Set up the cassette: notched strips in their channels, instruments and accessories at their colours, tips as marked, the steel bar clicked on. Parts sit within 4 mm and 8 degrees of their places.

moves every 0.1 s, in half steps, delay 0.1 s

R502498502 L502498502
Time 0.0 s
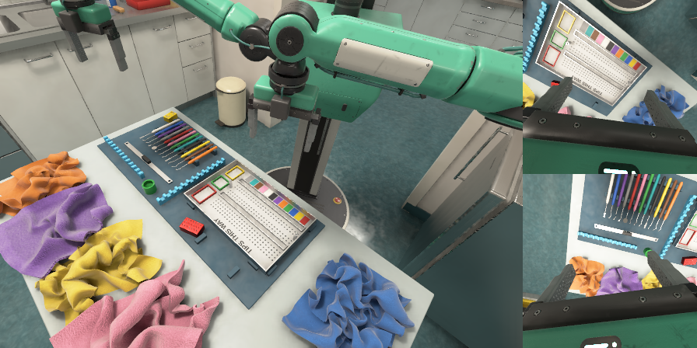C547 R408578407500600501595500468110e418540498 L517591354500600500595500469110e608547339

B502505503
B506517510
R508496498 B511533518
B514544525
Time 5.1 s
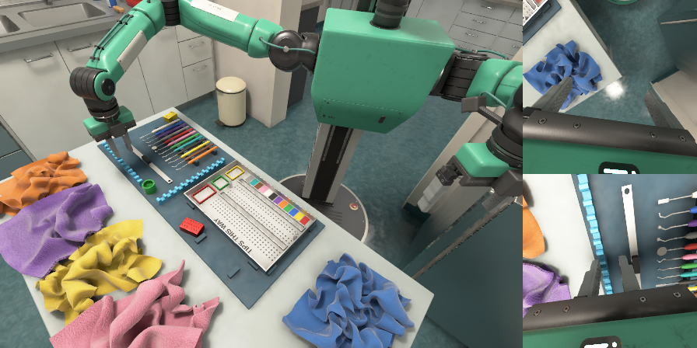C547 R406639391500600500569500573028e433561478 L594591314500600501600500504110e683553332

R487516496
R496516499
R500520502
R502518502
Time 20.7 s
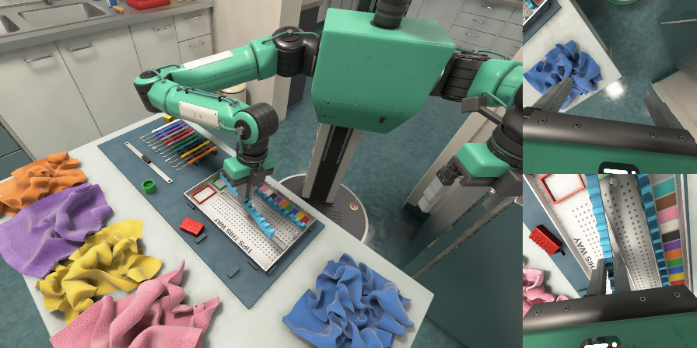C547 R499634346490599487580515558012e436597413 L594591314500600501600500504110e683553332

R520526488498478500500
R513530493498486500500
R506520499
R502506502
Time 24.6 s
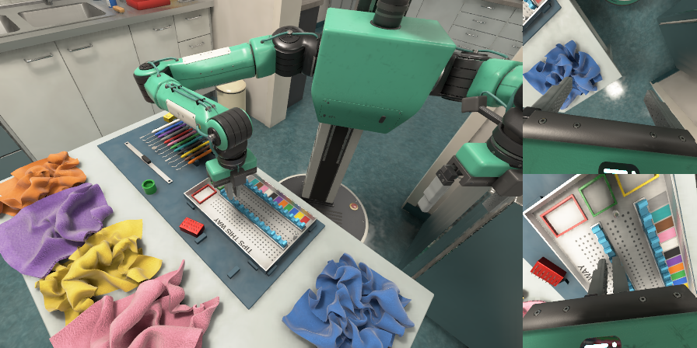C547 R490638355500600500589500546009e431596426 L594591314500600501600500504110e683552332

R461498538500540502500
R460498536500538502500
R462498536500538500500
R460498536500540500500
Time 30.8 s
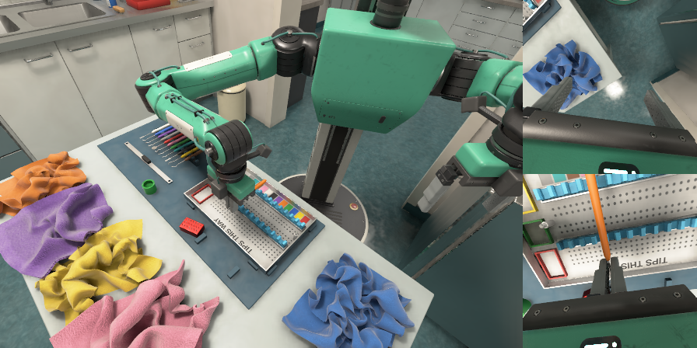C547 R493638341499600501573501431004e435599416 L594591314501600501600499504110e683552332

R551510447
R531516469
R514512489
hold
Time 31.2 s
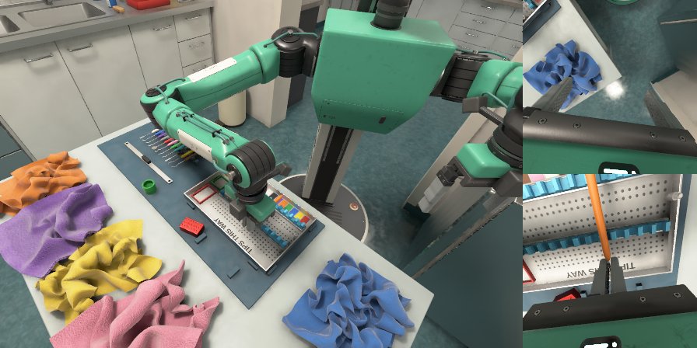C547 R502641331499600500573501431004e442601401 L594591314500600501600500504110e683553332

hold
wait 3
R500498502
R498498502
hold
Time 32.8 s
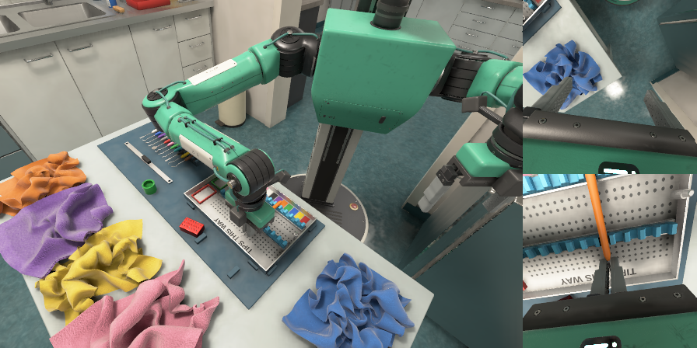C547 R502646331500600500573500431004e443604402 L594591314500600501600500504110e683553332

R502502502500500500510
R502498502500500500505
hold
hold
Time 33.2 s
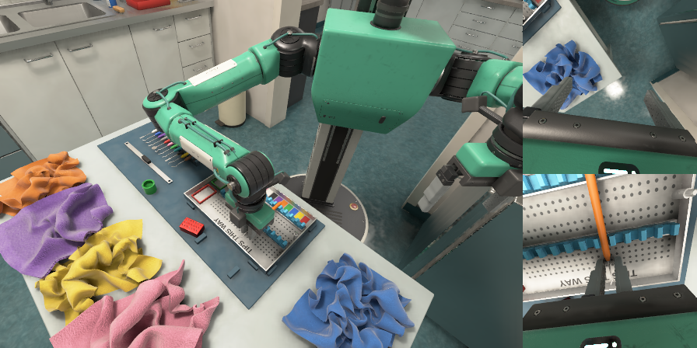C547 R502647331500600500573500431013e443604402 L594591314500600501600500504110e683553332

R500498502
hold
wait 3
R502478502
R497460507
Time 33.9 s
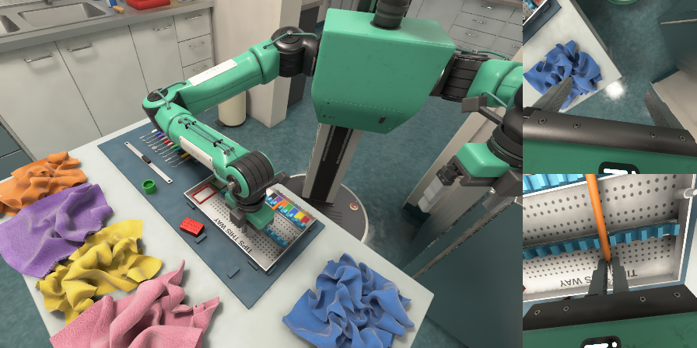C547 R502647331500600500573501431009e443604402 L594591314500600501600500504110e683553332

R479456527
R457464551
R438478569
R432490579
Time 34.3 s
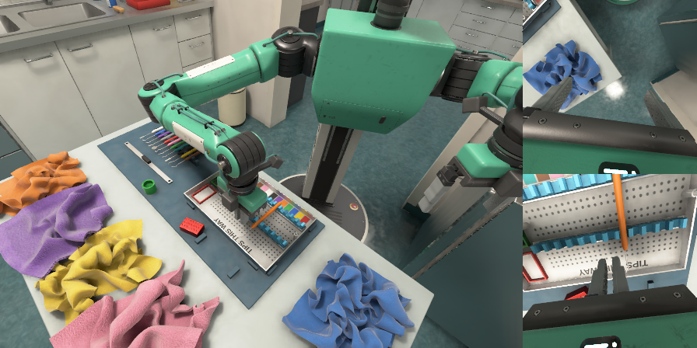C547 R496639338500600500573500432009e439601407 L594591314500600501600500504110e683553332

R428498581
R428498581
R428498581
R430498581
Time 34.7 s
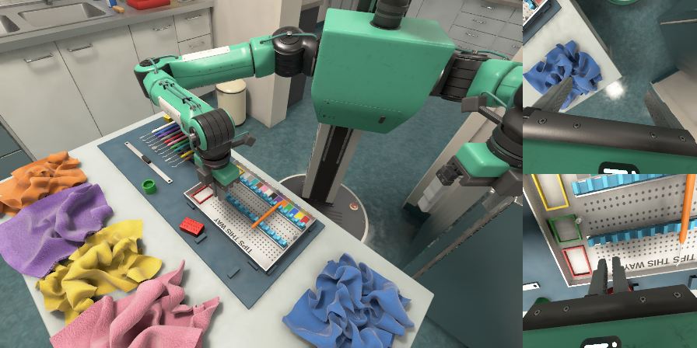C547 R480638355500600500573500432009e431596429 L594591314500600501600500504110e683553332

R430498581
R428498581
R430498581
R430498579
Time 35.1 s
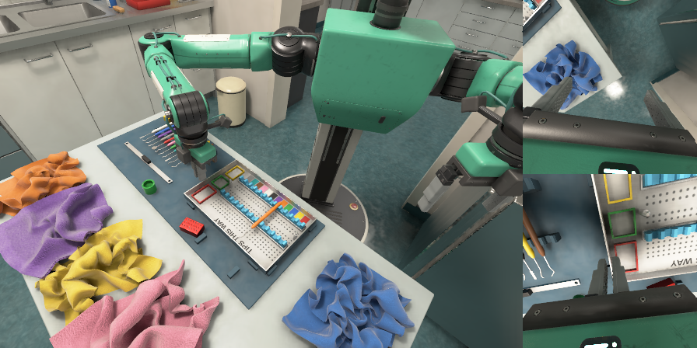C547 R465638372500600500573500432009e427587454 L593591314500600501600500504110e683553332

R432500579500500498500
R435504574
R452512556
R472518534
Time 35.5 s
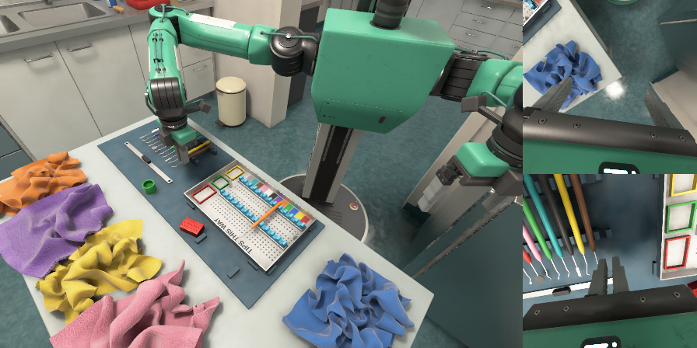C547 R450639388501600500573499431009e431575477 L594591314500600501600500504110e683553332

R489514514
hold
hold
hold
hold
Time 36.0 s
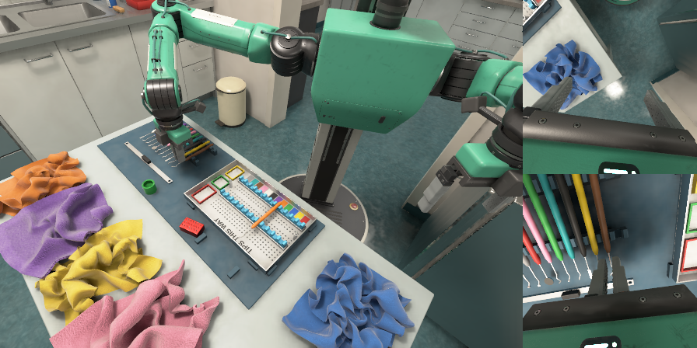C547 R448642390501600500573499432009e433572481 L593591314500600501600499504110e683553332

hold
hold
R504498501
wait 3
R502502502
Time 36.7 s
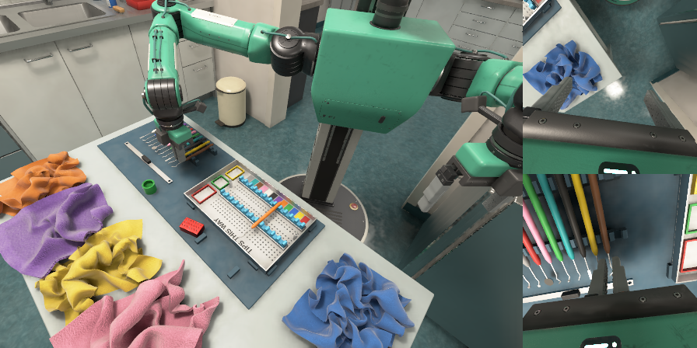C547 R448642390501600500573499431009e433572481 L593591314500600501600500504110e683553332

R504510501500500502500
R504518501
R502522502
R500520502
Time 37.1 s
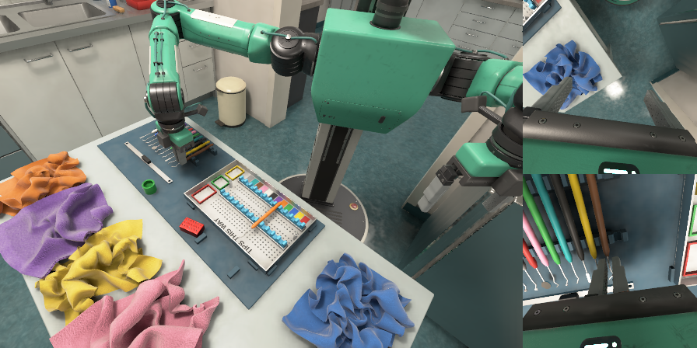C547 R448645390500600500573500432009e432572481 L594591314500600501600500504110e683553332

R502514502
R502506502
hold
hold
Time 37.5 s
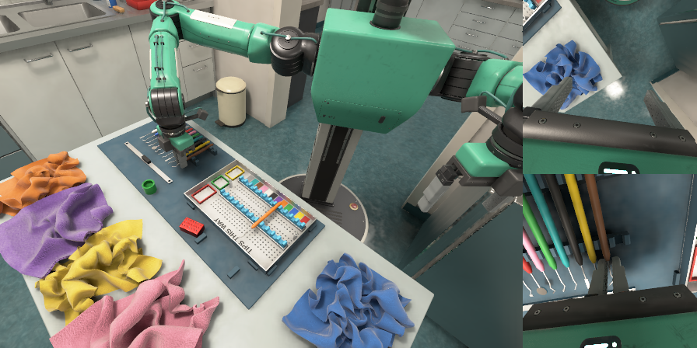C547 R448648390500600500573500432009e432573480 L594591314500600501600500504110e683553332

R502498502500500500497
hold
hold
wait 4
R502496502500500500497
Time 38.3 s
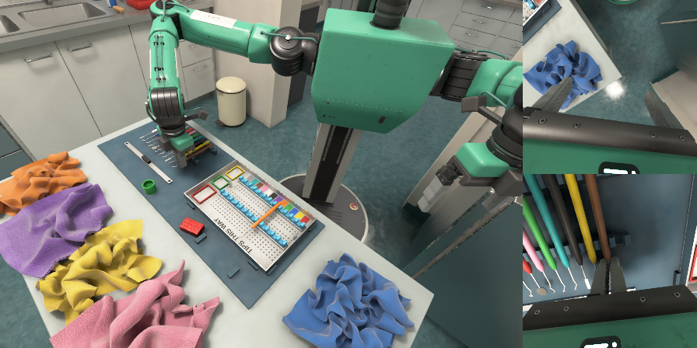C547 R448648391500600500573500432004e432573480 L593591314500600501600500504110e683553332

hold
R502494502
R502490502500500500506e498510502
R502482502
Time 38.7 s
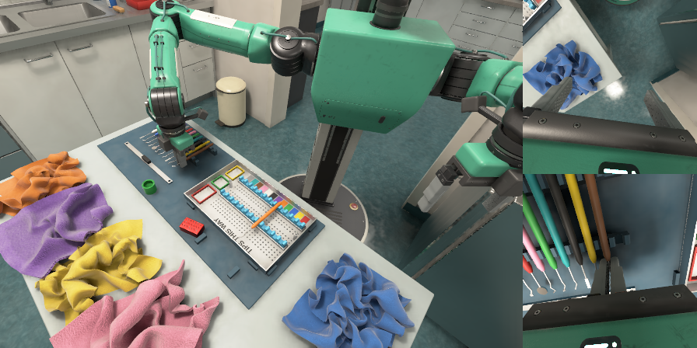C547 R448647391500600500573500432004e432573480 L593591314500600501600500504110e683553332

R502476502
R502470502
R502466502
R502468502
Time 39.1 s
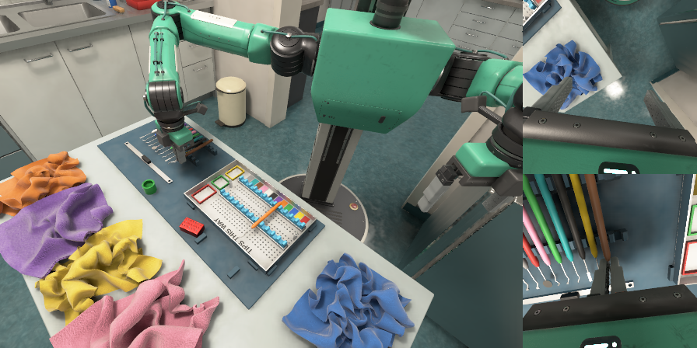C547 R448642390500600500573500432004e432573481 L593591314500600501600500504110e683553332

R502474502
hold
R502494502
hold
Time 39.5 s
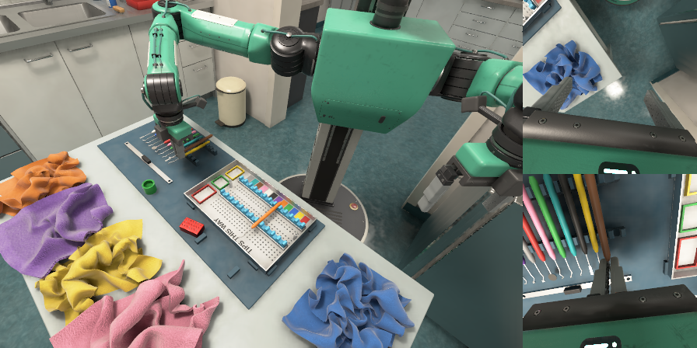C547 R448638390500600500573500432004e433573482 L593591314500600501600500504110e683553332

hold
R516496487
R530496468
R550498441
R565500424
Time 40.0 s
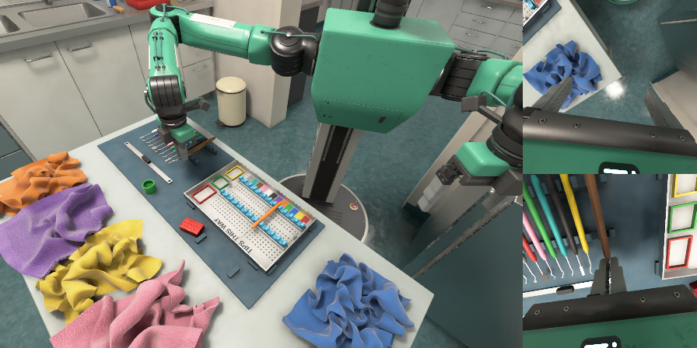C547 R452638386500600500573500431004e431575478 L594591314500600501600500504110e683553332

R575498416
R575498416
R576496418
R575498416e506546376
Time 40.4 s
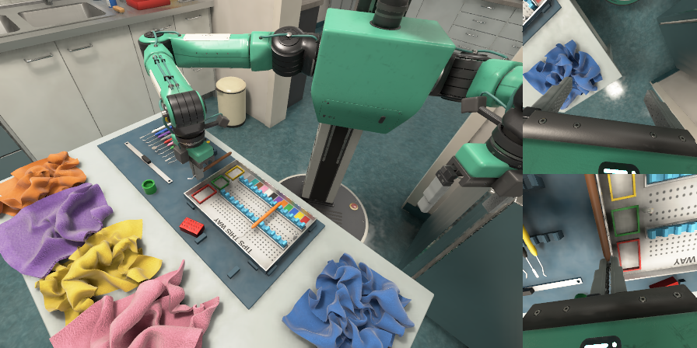C547 R467638368500600501573500431004e427587455 L593591314501600501600499504110e683553332

R574498418
R570500421
R554510441498502500500
R536518464
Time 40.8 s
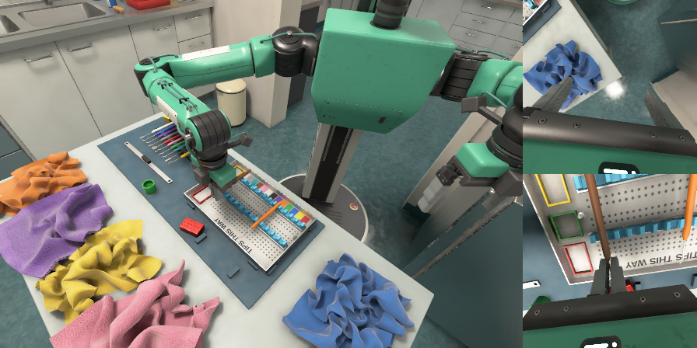C547 R482639351500600501573500431004e430596430 L594591314501600501600499504110e683553332

R516512487
R506504497
hold
hold
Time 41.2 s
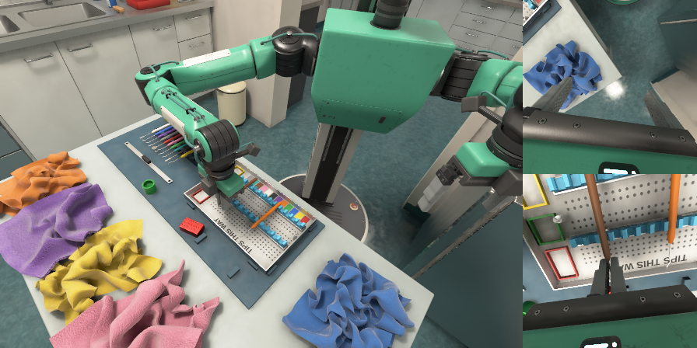C547 R485641347500600500572500431004e432599423 L594591314500600501600500504110e683553332

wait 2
R501496504
hold
R500498502
hold
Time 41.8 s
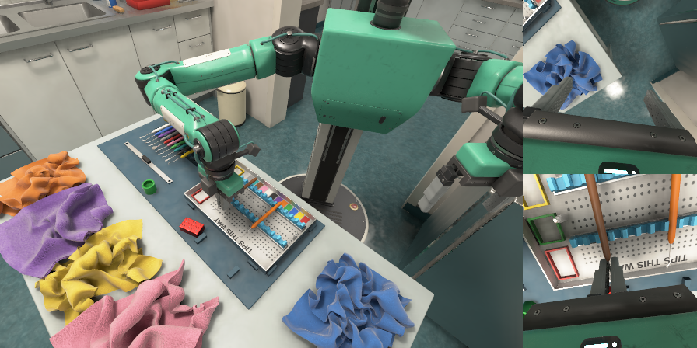C547 R485641348500600500572500431004e432598424 L594591314500600501600500504110e683553332

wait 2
R502502502
R502510502
R500518502
R500522502
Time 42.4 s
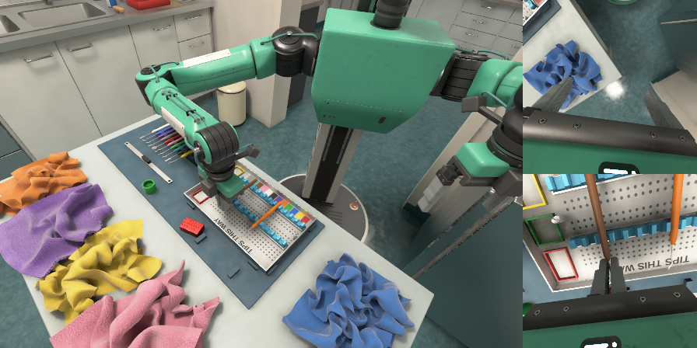C547 R485643348500600500572500431004e432599424 L594591314500600501600500504110e683553332

R502520502
R502514502
R502506502
R500500502500500502510
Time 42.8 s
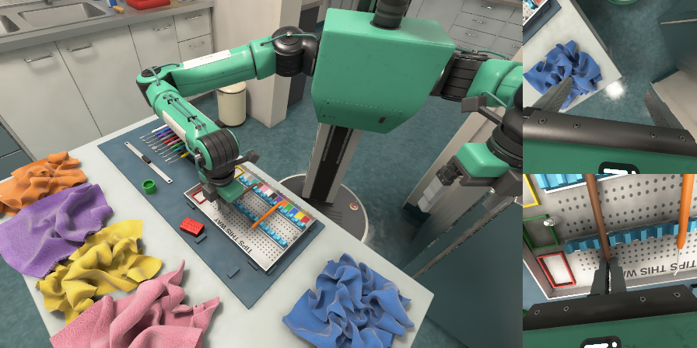C547 R485647348500600500572500431004e432600424 L594591314500600501600500504110e683553332

R502498502500500502505
R502498502500500500500
hold
hold
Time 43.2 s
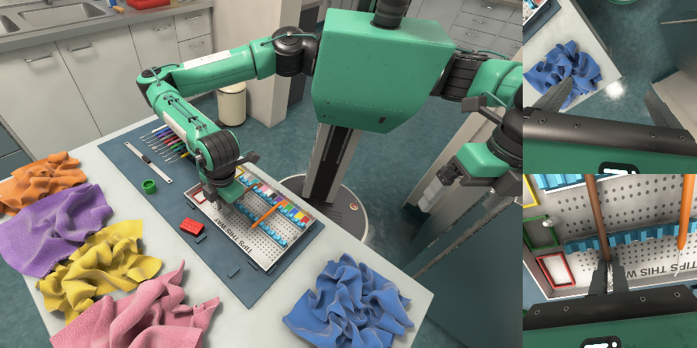C547 R485647348500600500572500431009e433601424 L594591314500600501600500504110e683553332

hold
R500476502
R497458507
R478454531
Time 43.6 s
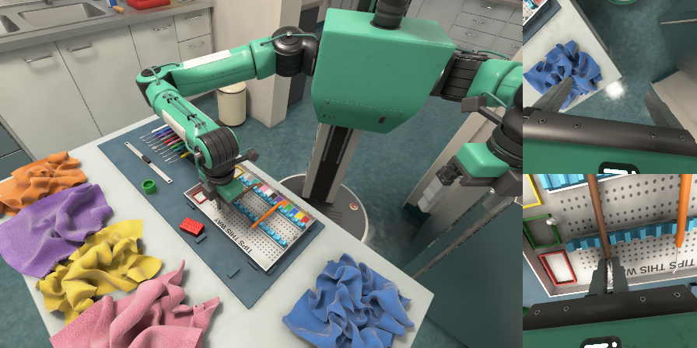C547 R484644348500600500572500431009e432600424 L594591314500600501600500504110e683553332

R454464558
R436478578
R431492585
R427498586
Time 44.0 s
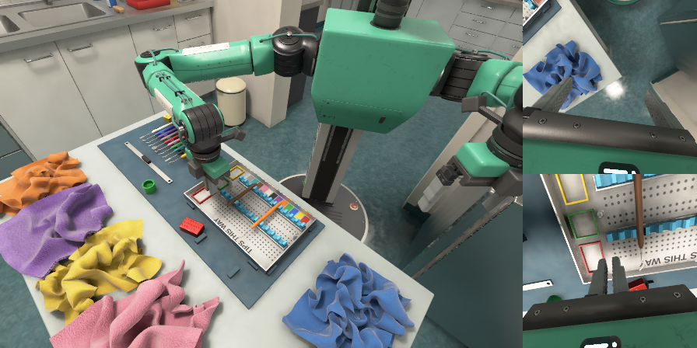C547 R474638360500600500572500431009e429594437 L594591314500600501600500504110e683553332

R427498586
R428498588
R428498588
R431500585500498500500
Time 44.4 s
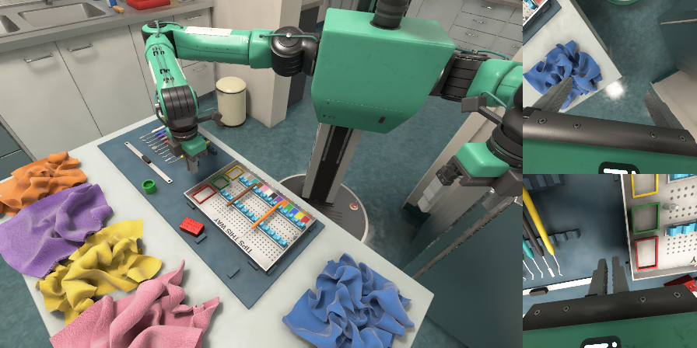C547 R458638378500600500572500431009e428583464 L593591314500600501600500504110e683553332

R434504580e526450593
R451512561
R470518536
R487514517
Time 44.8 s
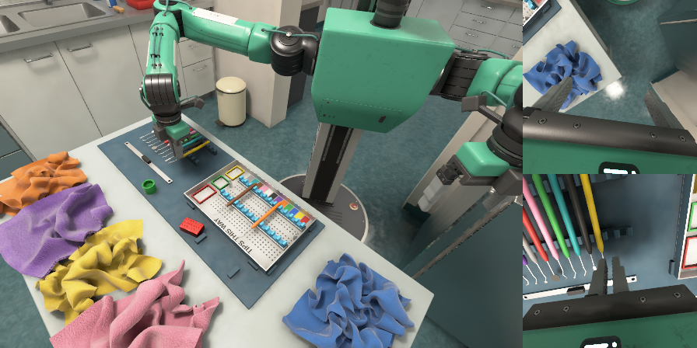C547 R446640393500600500573500432009e433572483 L594590314500600501600500504110e683552332

hold
R502498502
hold
hold
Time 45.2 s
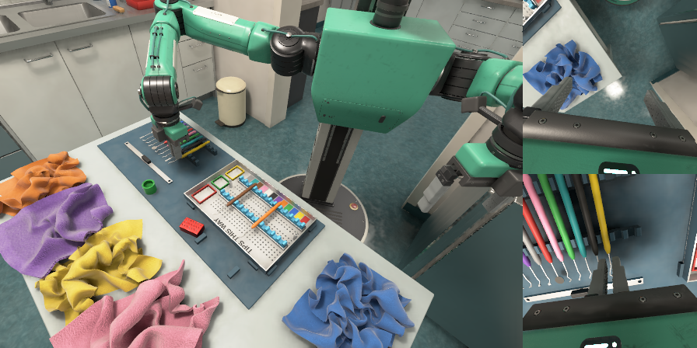C547 R444642394500600500573500432009e434571485 L593591314500600501600499504110e683553332

hold
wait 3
R502504500
R502510500
R502518502
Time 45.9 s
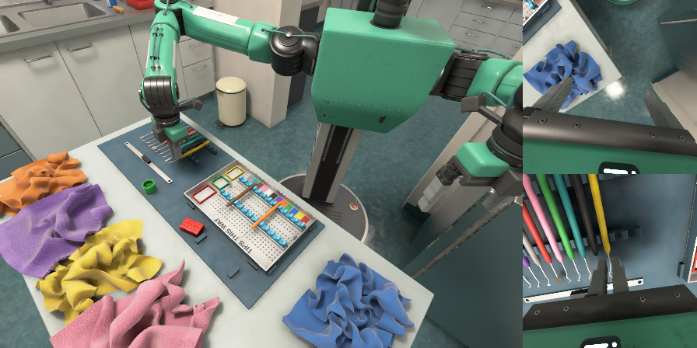C547 R444643394500600500573500432009e434571485 L594591314500600501600500504110e683553332

R500522502
R502520502
R502514502
hold
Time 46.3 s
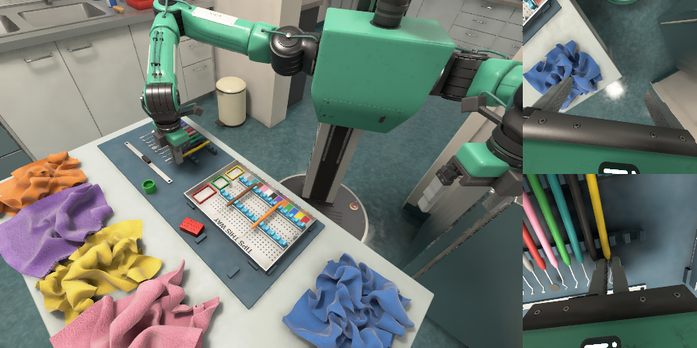C547 R444647394500600500573500432009e434571484 L593591314500600501600500504110e683553332

hold
hold
R502498502500500500497
hold
hold
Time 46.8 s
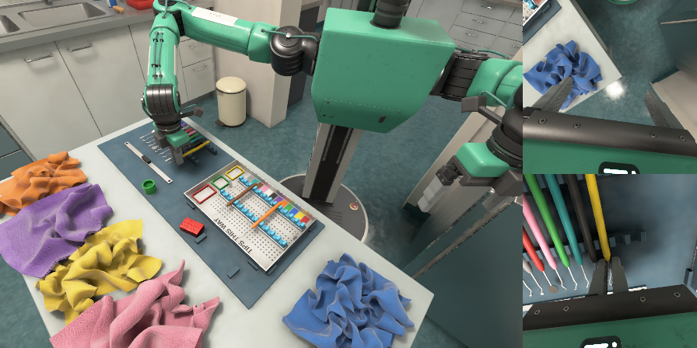C547 R444648394500600500573500432005e434571484 L594591314500600501600500504110e683553332

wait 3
R502496502
R502492502
R500486502
R500478502
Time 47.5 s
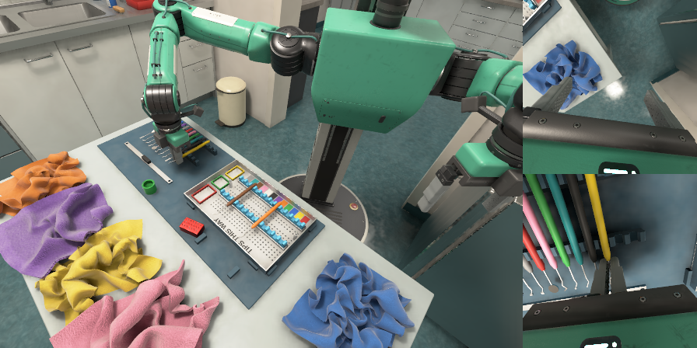C547 R444647394500600500573500432004e434571484 L593591314500600501600499504110e683553332

R502472500
R502468500
R502468502
R502470502
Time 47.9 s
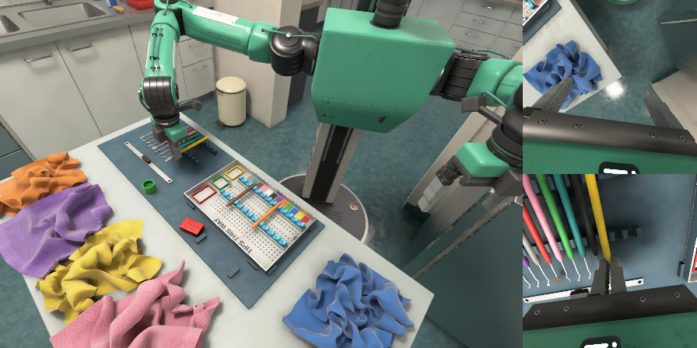C547 R444642394500600500573500431004e434571485 L593591314500600501600499504110e683553332

R502478502
hold
hold
R502498502
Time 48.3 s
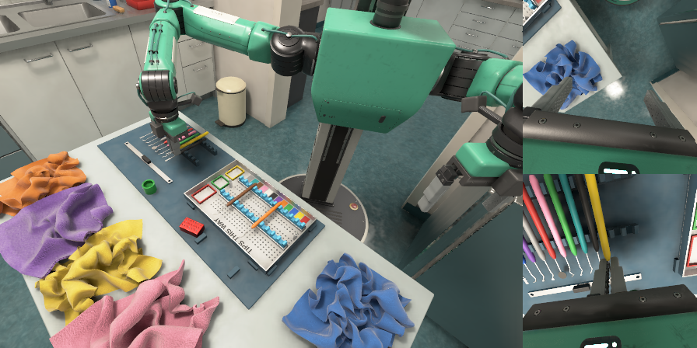C547 R444638394500600500573500432004e434570485 L593591314500600501600499504110e683553332

hold
R509498494
R522498479
R541498459
R558498442
R572498429
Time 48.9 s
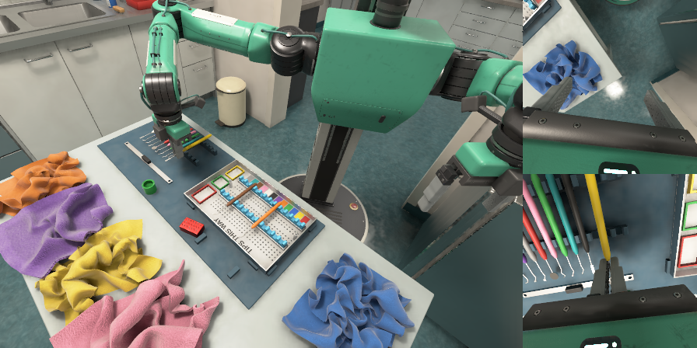C547 R448638389500600500573500431004e432573480 L594591314500600501600500504110e683553332

R575496424
R576496422
R576498422
R577498424
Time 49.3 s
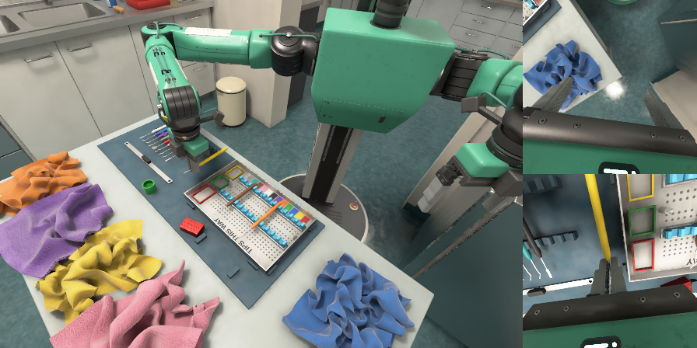C547 R463638373500600500573500431004e428585459 L593591314501600501600499504110e683552332

R575498424e509546382
R577498424e517538380
R575498424
R576496422
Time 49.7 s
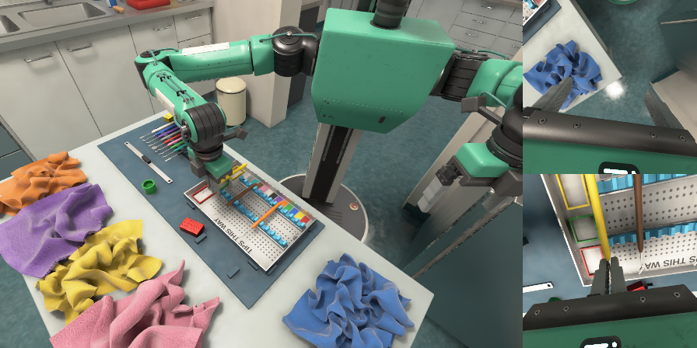C547 R479638357500600500573500431004e429595434 L593591314501600501600499504110e683553332

R576496422
R575498424
R575498424
R575500424
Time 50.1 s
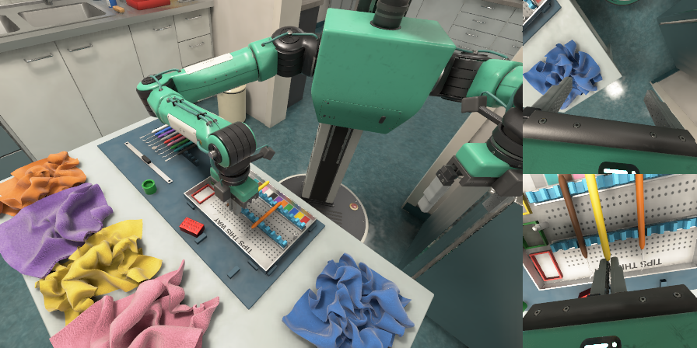C547 R495638340500600501573500431004e437601410 L594591314500600501600499504110e683553332

R573500426e559508407
R563506437e552506424
R542514457e537508452
R521516482498502500500e520508478
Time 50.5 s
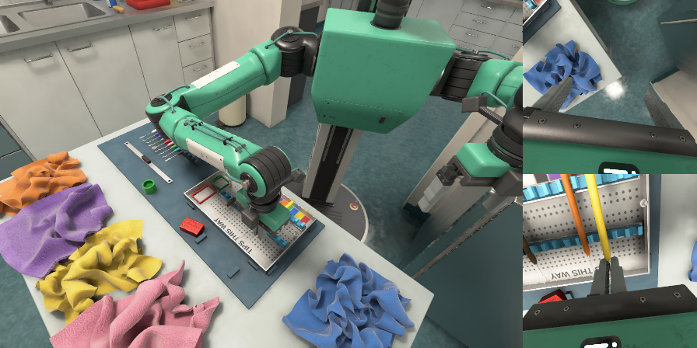C547 R510639324500600501573501431004e449603392 L594591314500600501600500504110e683552332

R507508495
hold
hold
hold
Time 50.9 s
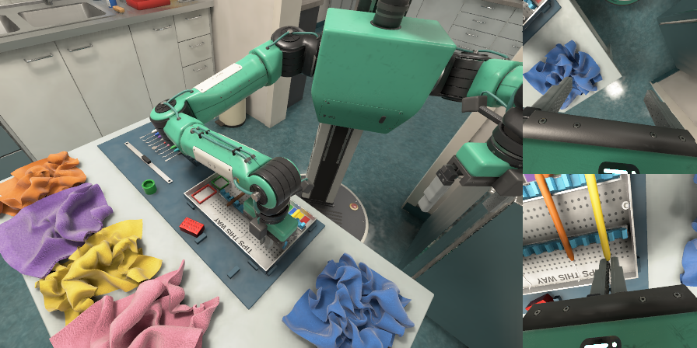C547 R512641321500600500572500431004e451604389 L594591314500600501600500504110e683552332

hold
hold
R499498504
hold
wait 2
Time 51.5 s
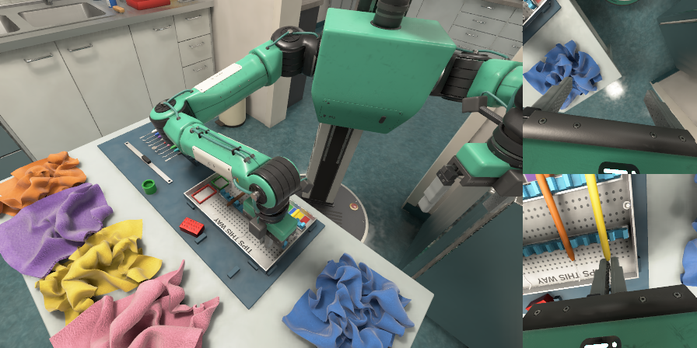C547 R512641322500600500572500431004e451604389 L594591314500600501600500504110e683552332

R500502502
R498508502
R498518502
R500524502
